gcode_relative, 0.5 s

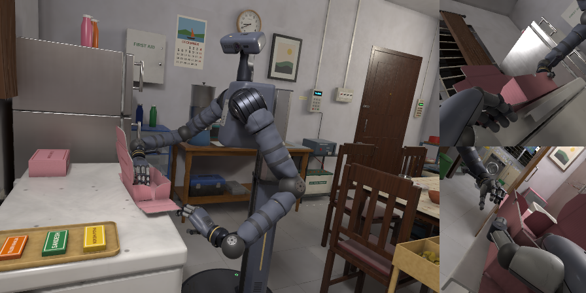R 445 -6 842, -10 38 -92, -25 89 39, 9, tips 76 81 72, 22 102 125, 1 106 126, -12 106 122, -32 102 103. L 258 265 809, 59 -63 -50, -34 37 -87, 51, tips 15 -14 124, 21 -80 125, 4 -80 125, -12 -81 122, -28 -83 109. Base. Camera 313 1218 1281, -15 -97 -19, -99 13 10

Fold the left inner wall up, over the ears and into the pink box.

T1 G91 G1 X0.0 Y0.0 Z0.0 A0.0 B0.0 C0.0 S0.0
T2 G91 G1 X2.0 Y-7.1 Z58.2 A0.3 B-0.2 C-12.0 S51.5
